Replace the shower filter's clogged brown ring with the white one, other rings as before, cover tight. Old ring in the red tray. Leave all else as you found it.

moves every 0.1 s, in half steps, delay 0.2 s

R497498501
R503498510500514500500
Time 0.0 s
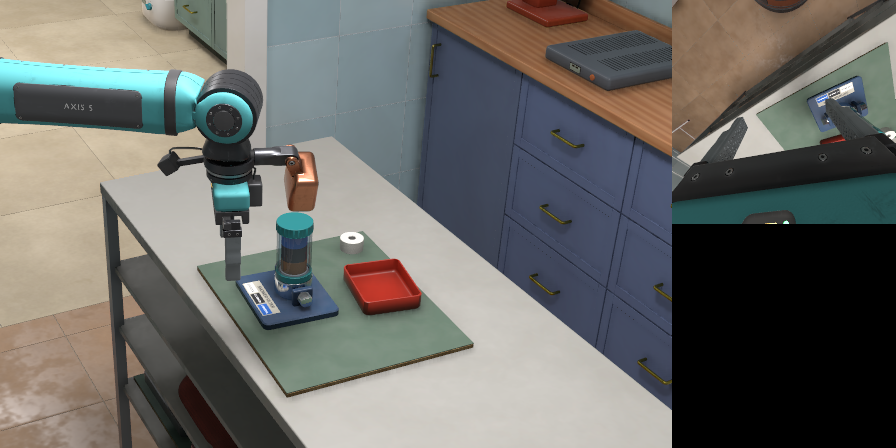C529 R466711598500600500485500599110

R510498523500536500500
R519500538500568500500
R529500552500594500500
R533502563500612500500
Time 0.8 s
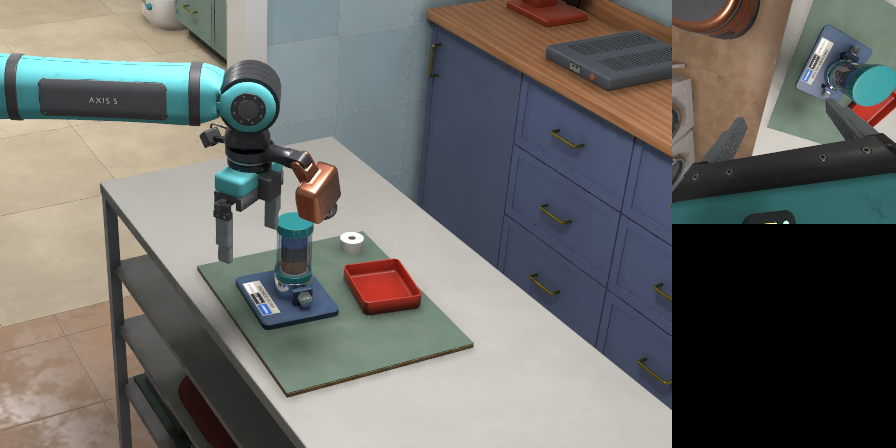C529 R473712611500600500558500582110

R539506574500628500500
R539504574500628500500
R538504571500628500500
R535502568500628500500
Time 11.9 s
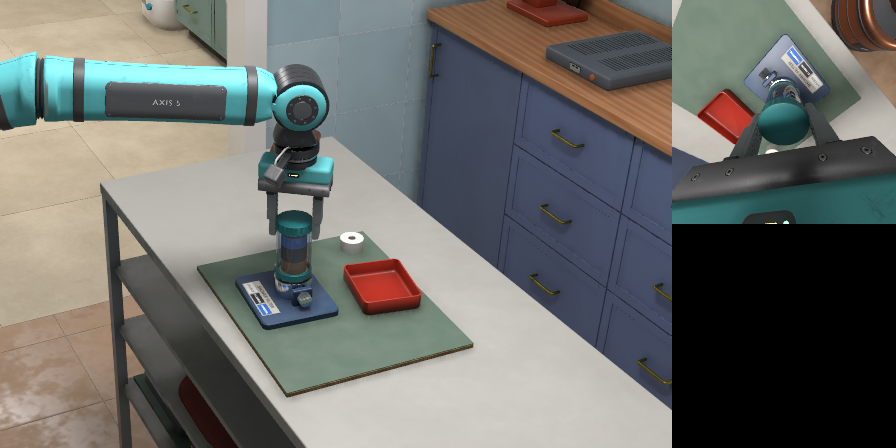C529 R488724638500600500400500493057

R497498497500362500500
R497498497500364500500
R499498497500368500500
R498498499500386500500
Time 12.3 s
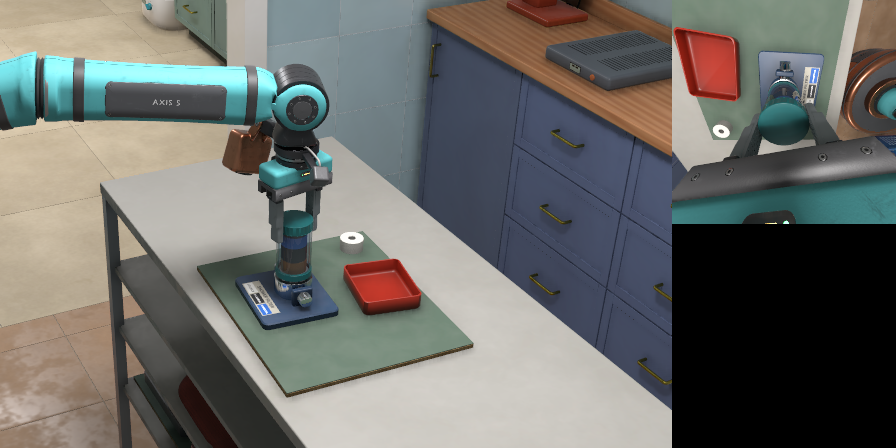C529 R488724638500600500436500423057

R498498499500424500500
hold
hold
hold
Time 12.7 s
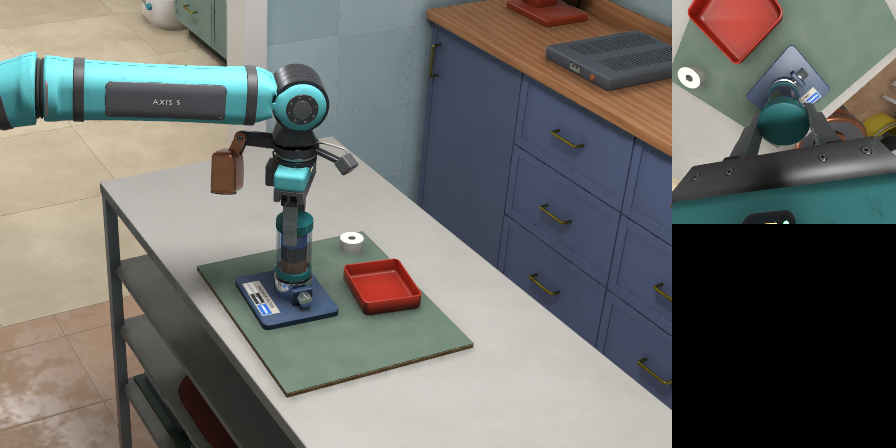C529 R488724638500600500491500400057

hold
R498498499500512500519
R498498499500532500500
R498498499500570500500
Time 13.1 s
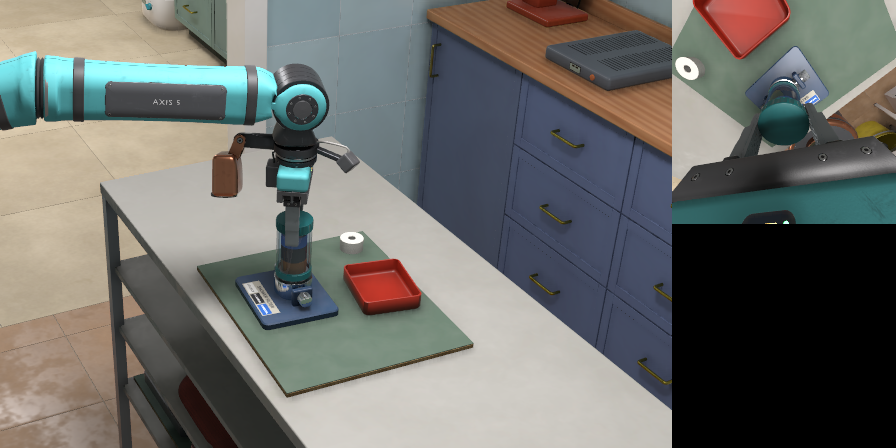C529 R488724638500600500493500400057

R498498499501604498500
R498498499501628498500
R498498499500636500500
R498498499500640500500
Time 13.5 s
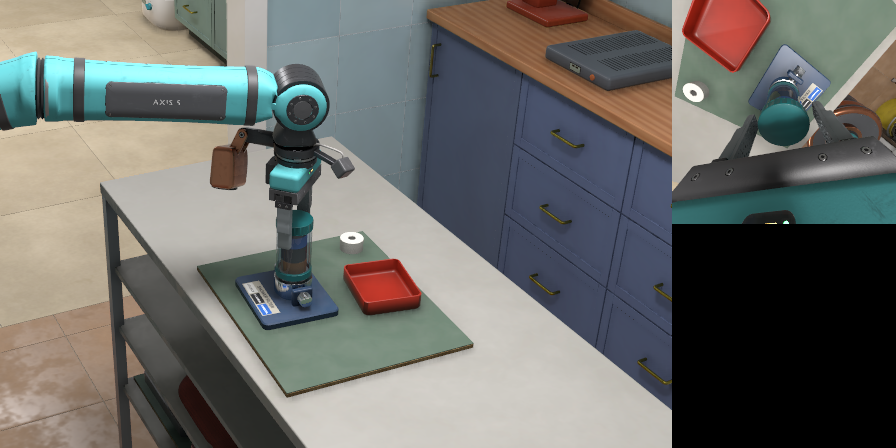C529 R488724638500600500460500408076

R498498499500640500500
R498496499500640500500
R496496499501640498500
R498498499501640498500
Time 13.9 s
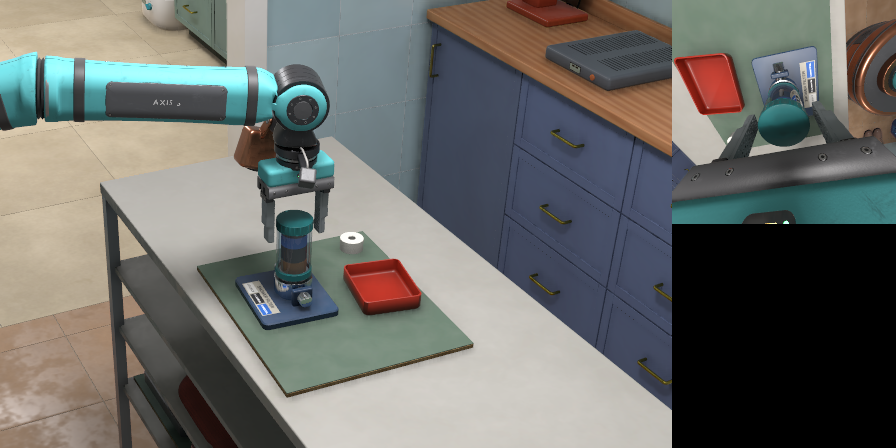C529 R488724638500600500406500466076

R498498499501640498500
R498498499500640500500
R498498499500640500500
R498498499500640500500
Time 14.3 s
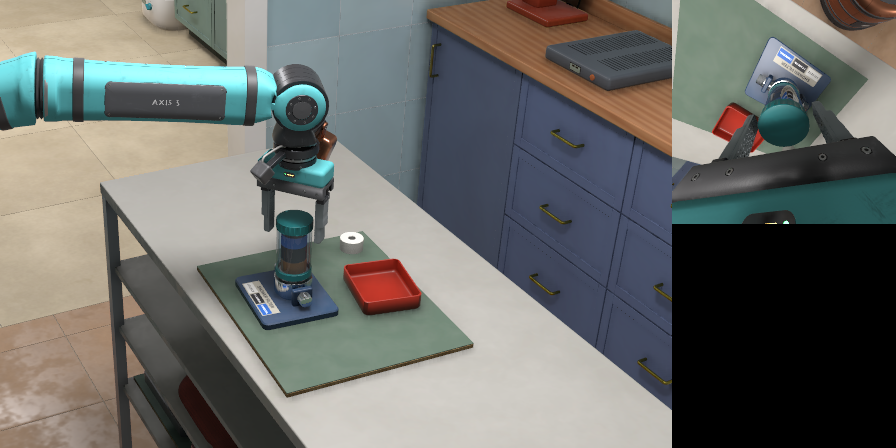C529 R488724638500600500412500547076

R497496501500640500500
R497496501500642500500
R498496499498642499500
R498498499498640499500
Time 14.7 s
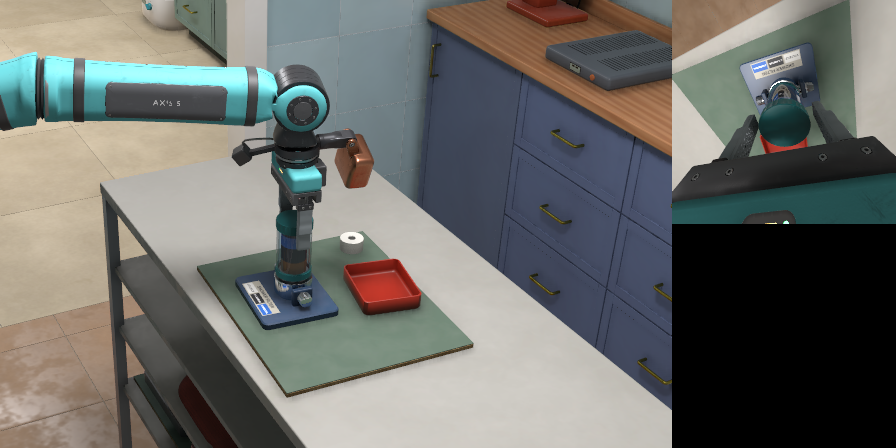C529 R488724638499600500486500599076

R498498499498640499500
R497498501500640500500
R498498499500640500500
R498498499500636500500
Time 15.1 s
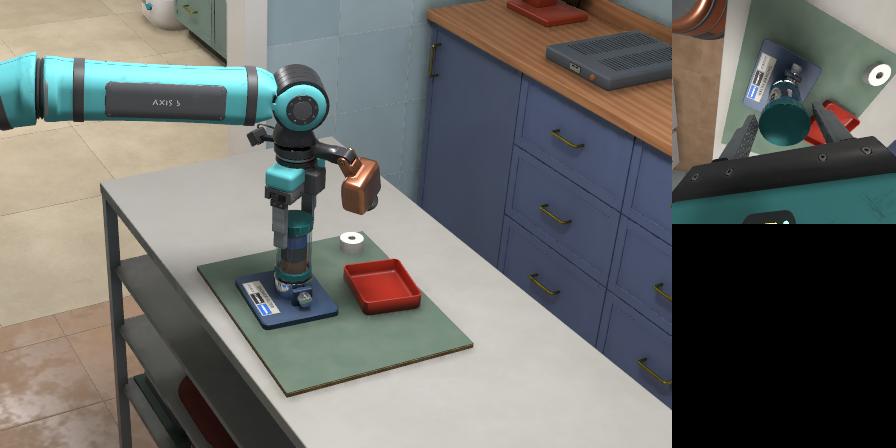C529 R488724638500600500564500577076

R498498499498616499500
R498498499498588499477
R497498501500550500500
R498498499500512500500
